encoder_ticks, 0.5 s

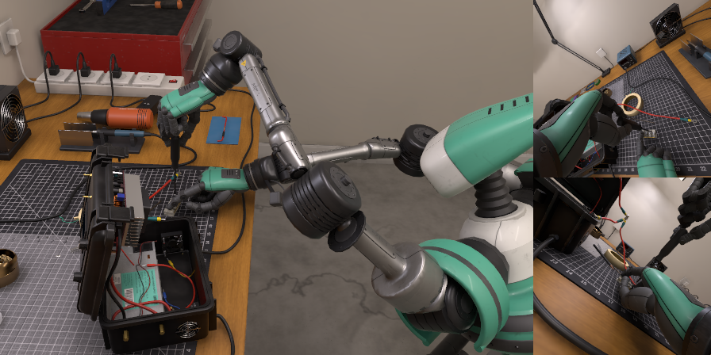R joints 132 -19 -92 52 -116 32 -138, 646 361 -7, 33 40 -86, 54 66 52, 0, tips 33 78 94, 29 110 121, 5 40 64, -10 37 59, -22 37 55. L joints -9 146 58 61 82 -100 70, 679 378 166, 4 12 -99, -49 -87 -12, 3, tips 18 -36 124, 17 -63 126, 7 -45 63, -10 -43 56, -22 -42 51. Torso joints 16. Camera -68 869 685, 58 -58 -56, -69 -72 3
3552,1827,1007,2640,728,2417,483,0,33,78,94,29,110,121,5,40,64,-10,37,59,-22,37,55,1948,3712,2703,2746,2979,906,2842,3,18,-36,124,17,-63,126,7,-45,63,-10,-43,56,-22,-42,51,16

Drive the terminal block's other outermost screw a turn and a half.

3549,1823,1006,2634,738,2421,472,0,32,78,94,29,102,124,5,40,64,-10,37,59,-22,37,55,1935,3705,2713,2757,2967,901,2846,0,19,-54,117,19,-43,118,7,-45,64,-10,-42,56,-21,-41,52,17
